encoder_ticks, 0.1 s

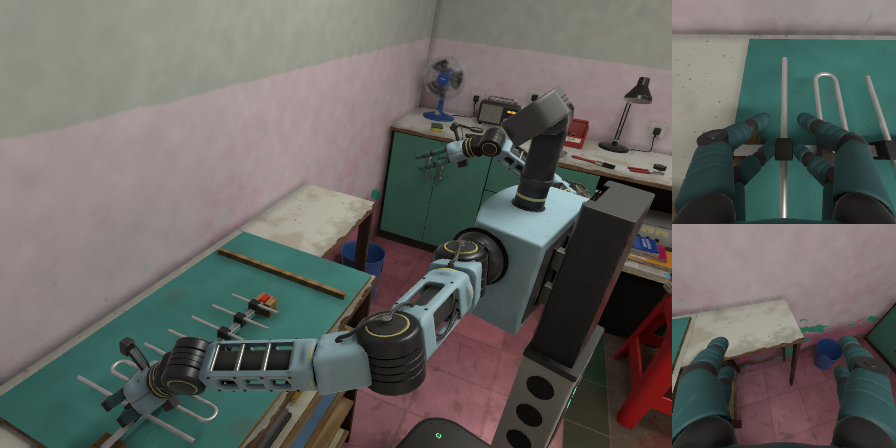R joints -24 69 46 130 61 -63 117, 503 -402 291, 87 0 -50, 0 -100 0, 112, tips 19 -66 131, 19 66 131, -19 66 131, -19 -66 131. L joints 79 103 -96 73 -63 33 -118, 422 724 105, 67 18 -72, 26 -97 0, 26, tips 19 21 131, 19 -21 131, -19 -15 131, -19 15 131. Torso joints 611. Base. Camera -201 963 804, 55 -69 -47, -75 -65 9
1771,2838,2575,3525,2747,1334,3377,112,19,-66,131,19,66,131,-19,66,131,-19,-66,131,2949,3220,950,2883,1335,2428,701,26,19,21,131,19,-21,131,-19,-15,131,-19,15,131,611,0,0,2048

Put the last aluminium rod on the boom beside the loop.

1771,2838,2575,3525,2747,1334,3377,112,19,-66,131,19,66,131,-19,66,131,-19,-66,131,2949,3212,936,2874,1351,2416,688,27,19,21,131,19,-22,131,-19,1,124,-19,0,124,611,0,0,2048
